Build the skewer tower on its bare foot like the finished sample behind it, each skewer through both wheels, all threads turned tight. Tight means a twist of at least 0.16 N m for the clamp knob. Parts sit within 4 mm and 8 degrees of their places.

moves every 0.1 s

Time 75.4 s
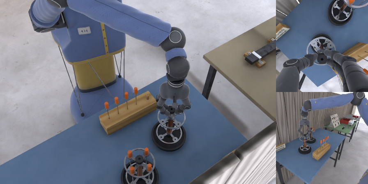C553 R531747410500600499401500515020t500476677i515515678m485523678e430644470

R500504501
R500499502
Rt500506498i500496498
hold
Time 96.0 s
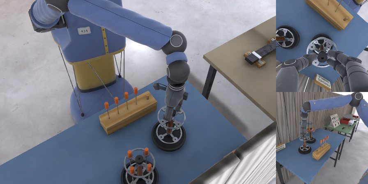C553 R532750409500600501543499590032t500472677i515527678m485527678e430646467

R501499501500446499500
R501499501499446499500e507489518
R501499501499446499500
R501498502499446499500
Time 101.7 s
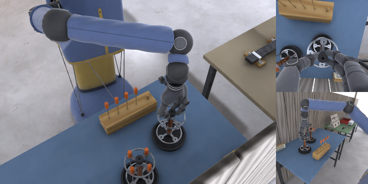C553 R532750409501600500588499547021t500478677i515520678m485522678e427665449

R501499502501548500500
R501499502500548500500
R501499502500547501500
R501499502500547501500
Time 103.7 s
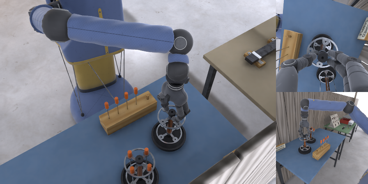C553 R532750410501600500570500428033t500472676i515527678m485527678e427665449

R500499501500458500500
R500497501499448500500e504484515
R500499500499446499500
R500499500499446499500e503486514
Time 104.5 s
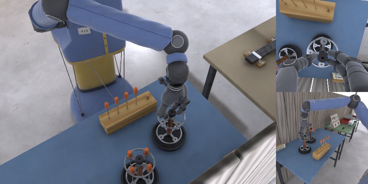C553 R532750409501600500576499565033t500471676i515527678m485527678e429650462

R501498501500446499500e506486518
R501499501500445499500
R501499501499446499500
R501498501499446499500
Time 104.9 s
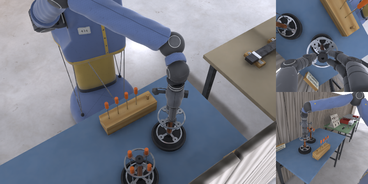C553 R532750409501600501505499600033t500471676i515527678m485527678e431644471

R501499502499446499500
R501498502499446499500
R501499502499446499500
R501498502499448499500
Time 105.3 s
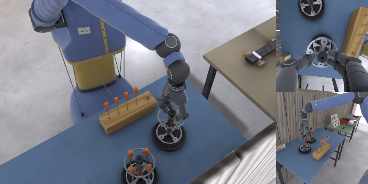C553 R532750409500600500439500579033t500471676i515527678m485527678e433639478

R501499501499449499500e505498507
R501498501500450499500e503501501
R500499501500451499500e501503497
R500499502499451499500e501503497
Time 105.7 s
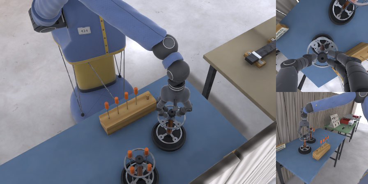C553 R532750409501600501400501507033t500471676i515527678m485527678e434638481

R500499503499451500500e501503497
R500499503499451500500e502503497
R500499502500451500500e502503497
R500499501500450500500e502504497
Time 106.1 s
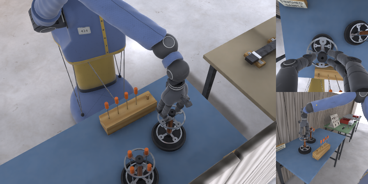C553 R532750409501600500421501439033t500471676i515527678m485527678e434637481

R500499501499451499500e502503497
R500499502499452499500e501503498
R499498502499453500500e502503498
R500499502499453500500e503503497
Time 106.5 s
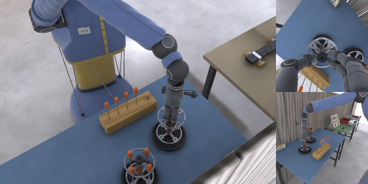C553 R532750409501600500472501404033t500471676i515527678m485527678e434637481

R500499501500463500500
R500499501500482500500
R500499501500495500500
hold
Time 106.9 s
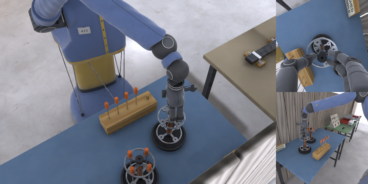C553 R532750409501600500514500401033t500471676i515527678m485527678e434637482

Rt500504500i500495500m500496500
hold
R501498502t500504500i500495500m500496500
Rt500499500i500495500m500496500
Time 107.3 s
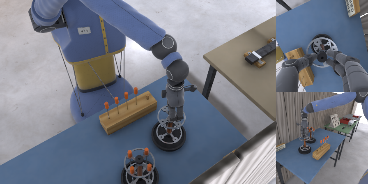C553 R532750409501600501514500401027t500474677i515523678m485524678e434637482

Ri500495500m500496500
Ri500495500m500496500
Ri500500499m500496500
Rm500496500
R500499502t500502500i500497499m500499500
Rt500505499i500494499m500497499
Rm500498499
Rm500497499
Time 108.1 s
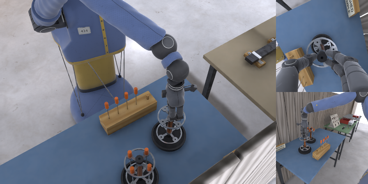C553 R532750409501600500514500401023t500474676i515519678m485519678e434637482

Rt500505498i500494498m500496498
hold
Ri500493498
Rt500506498m500495499
hold
R500499502500512500500i500493498e499507490
R501499502500533500500m500495498
R501499501501549500500
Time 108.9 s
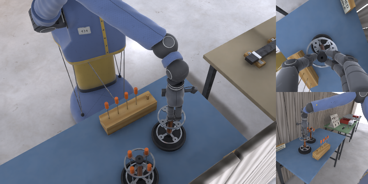C553 R532750409501600500493500400022t500474676i515519678m485520678e433638479

R501499501501555501500
R501499501501556501500
R501499501500555501500
R501499501500555501500
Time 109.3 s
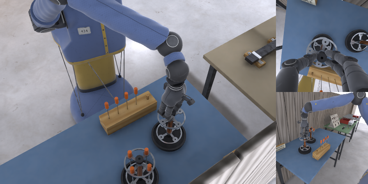C553 R532750409501600500430501429022t500474676i515518678m485519678e430643471

R501499500501555501500
R501499500501555501500
R501499500500555501500
R501500501500555501500
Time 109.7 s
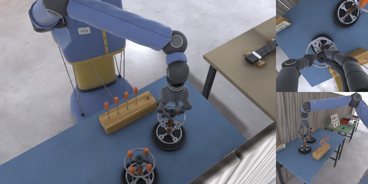C553 R532750409501600500401501512021t500475676i515517678m485520678e429649463

R501499501500555501500
R501499500501555501500
R500500500501554500500m500493498
R500499500500554500500
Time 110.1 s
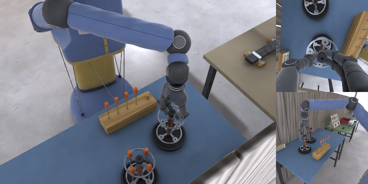C553 R532750409501600501439500579021t500476676i515518678m485521678e428657455

R500499500500553501500
R501500500501552501500
R501499500501550501500i500494498
R500500500500548501500e504510494
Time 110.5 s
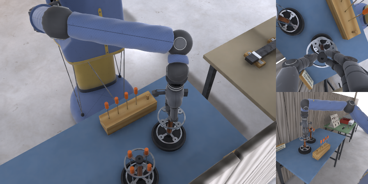C553 R532750409501600501511499599021t500476676i515517678m485521678e427664450

R500499500500548501500e504504499
R500499500500548501500
R500500499500548501500
R500499499500548500500
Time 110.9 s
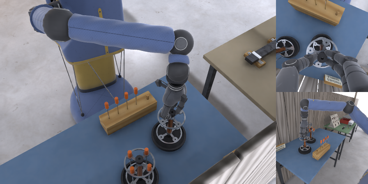C553 R532750409501600501572499569021t500476675i515518678m485521678e428665449

R499499500500548500500
R499500499500548500500
R500499499500548501500
R499499500500548501500
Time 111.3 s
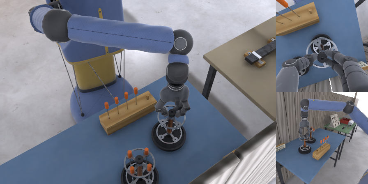C553 R532750410501600501600499506021t500476675i515518678m485521678e428665449

R499499500500548500500
R499499499500548500500t500504499
R499499500500547501500
R499499500500535501500t500502500i500497499m500497499e504499503
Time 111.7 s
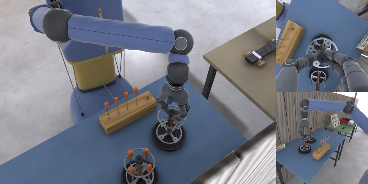C553 R532750410501600501580500441021t500476676i515517678m485520678e428665449

R499499500500517500500t500500499i500501500m500501500
Rt500499500i500502500m500502500
Rt500497500i500503500m500503500
Rt500496500i500503500m500504500
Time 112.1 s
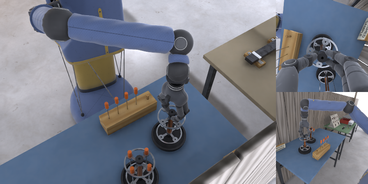C553 R532750409501600501571500429024t500474676i515520678m485522678e427664449

Rt500497500m500503500
Rt500501500i500502500
R500499501
hold
hold
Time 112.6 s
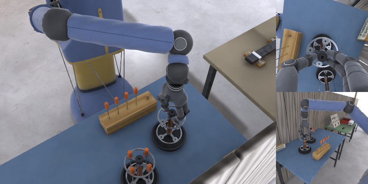C553 R532750409501600501571500429028t500473676i515523678m485525678e427664449

R500499502500497500500e503499503
R500499502500479500500e504492509
R500499502499459500500
R501498502499449499500i500499500e504486513
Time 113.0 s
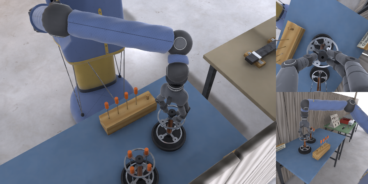C553 R532750409501600501589500454028t500474676i515523678m485525678e428661452

R501499501499446499500
R500498501499445499500
R500499502499446500500i500501500m500502500e505486515
R501499502499446500500i500504500
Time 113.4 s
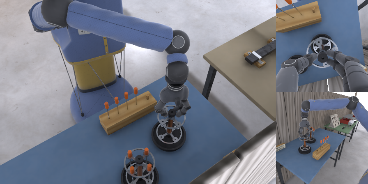C553 R532751409501600500595499531028t500474676i515523678m485526678e428654458

R501499502499446499500
R501499501500445499500t500499501i500503500e505487517
R501498500499445499500
R501498502499446500500t500498501
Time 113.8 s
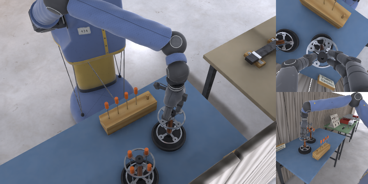C553 R532751409501600501551499586031t500473676i515526678m485527678e430647466

R501498501499446499500t500499500
R501499501499446499500
R501499501499446499500e507489518
R501498502499445499500
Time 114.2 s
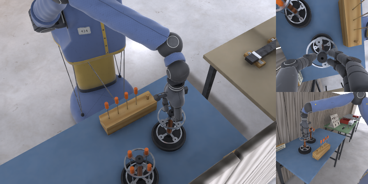C553 R532751409501600500474500597032t500472677i515527678m485527678e432641475

R501498502499446499500
R501499502500448499500
R501499501500450499500e505499506
R500499502499450499500e503501501
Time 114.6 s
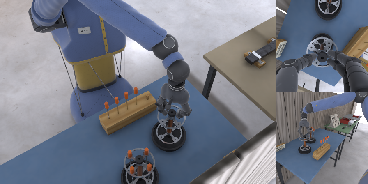C553 R532750409501600501409500541033t500472677i515527678m485527678e435638481

R500499502499450499500e501502498
R500498502499451499500e501503497
R500499502499451500500e502503496
R500499502499450500500e502504497
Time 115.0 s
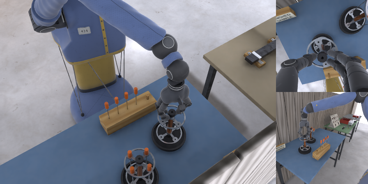C553 R532750410501600500405501470033t500472677i515527678m485527678e434637481

R500499502500450500500e502503497
R500499502500451500500e502503497
R500499502499452499500e502503497
R500499502499452499500e502503498
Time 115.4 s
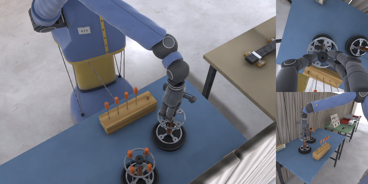C553 R532751410501600500449501414033t500472677i515527678m485527678e434637481

R500499501499453500500e503504498
R500498501499453500500e503503497
R500499502500463500500
R500499501500482500500e502503497
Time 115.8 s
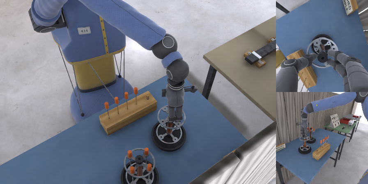C553 R532750410501600500511500401033t500472677i515527678m485527678e434637482

R500499501500495500500
hold
Rt500505500i500494500m500495500
hold
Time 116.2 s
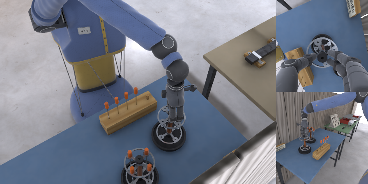C553 R532750410501600501516500401032t500472677i515527678m485527678e434637481

Rt500505500i500494500m500495500
Rt500499500i500494500m500495500
Rt500499500i500499500m500495500
Rt500503499i500498499m500498499
Rt500508498i500496498m500498499
Rt500509497i500495498m500497498
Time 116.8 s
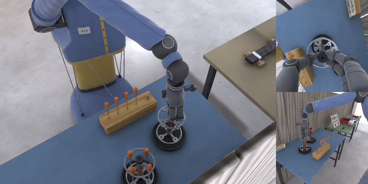C553 R532750410501600501516501401023t500475677i515521678m485522678e434637481

Rt500507498
hold
Rm500496499
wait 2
R501499502500521500500t500507498
R501499502500543500500i500495498
R501499501501551501500i500494498m500494498
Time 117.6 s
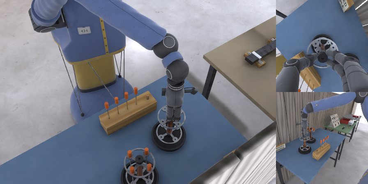C553 R532751410501600500495500400022t500477676i515520678m485522678e432638478

R500498501501552501500t500507498
R500499501500552501500
R500498501500552501500m500494498
R500498501500552501500
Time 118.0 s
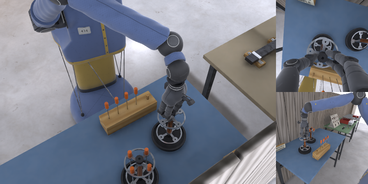C553 R532751410501600500421501439021t500477677i515520678m485521678e430643471

R500499501501552501500
R500499501501551501500
R500498501500551501500
R499499502500552501500
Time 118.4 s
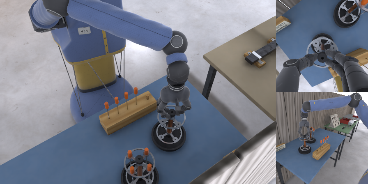C553 R532750409501600500401501511021t500477677i515519678m485521678e429649463

R499499502500552501500
R499499501501552501500
R499499501501551501500
R499499501501551501500
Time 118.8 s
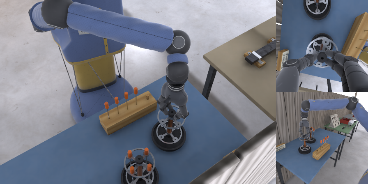C553 R532751409501600500429501571021t500476677i515519678m485520677e427656456

R499499502500552501500
R499499502500552501500
R499499502501552501500
R499499502501551501500e505513493
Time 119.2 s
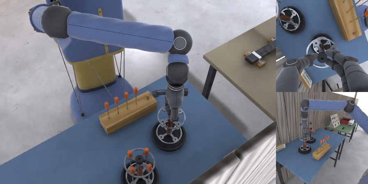C553 R532751409501600500507500600021t500476677i515519678m485521678e427663450

R499499502501549501500e505507498
R500499502500549501500e505505500
R500499502500548501500e504503501
R500499502500533500500
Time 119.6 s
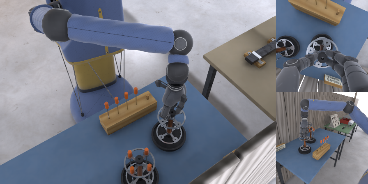C553 R532751409501600500572499570020t500477677i515519678m485521678e427664449

hold
R500499501500502500500
hold
R501499502500500500500t500508497m500493498
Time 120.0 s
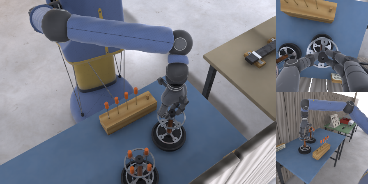C553 R532751409501600500580499560020t500478676i515519678m485522678e427665448

R501499502500507500500t500513495i500490497m500489497e505496506
R501499502500516500500t500516493i500488496m500486496e505490510
R501498502500521500500t500514494i500490496m500488496e505489511
R501498502500522500500t500515494i500489496m500487496e505490510
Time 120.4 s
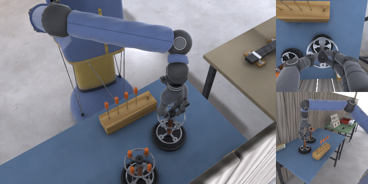C553 R532751409501600500590499543019t500478676i515519678m485521678e427661452

R501498502500523500500t500516494e505491510
R501498502500523500500e504491510
R501498502500523500500t500516493e504492509
R501498501500523500500e505493509
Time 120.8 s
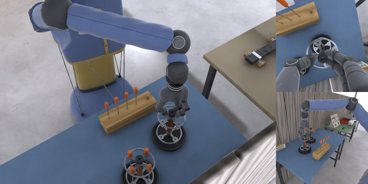C553 R532751409501600500599499510019t500478676i515518678m485521678e428656456

R501498501500520500500
R501498501500516500500e503503499
R501498501500513500500e503501500
R501498501500512500500e504498504
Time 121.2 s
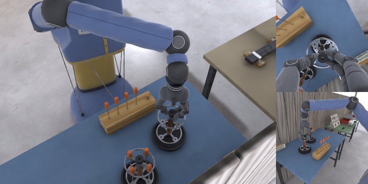C553 R532751410501600501599499488018t500478676i515518678m485520678e428655457

R501498501500509500500
R501498501500506500500
R501498501500504500500
R500499501500499500500
